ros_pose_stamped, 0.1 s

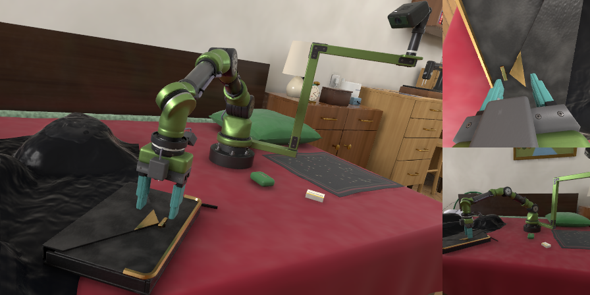R 578 -22 67, 1 -6 -100, 7 -100 6, 60. Camera 1112 214 382, -93 -22 -28, -27 95 15
pose: {position: {x: 0.5777, y: -0.0222, z: 0.0671}, orientation: {x: 0.999, y: 0.034, z: 0.002, w: 0.031}}
gripper: {position: 0.0597}

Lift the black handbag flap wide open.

pose: {position: {x: 0.5681, y: -0.0391, z: 0.0634}, orientation: {x: 0.998, y: 0.031, z: 0.002, w: 0.052}}
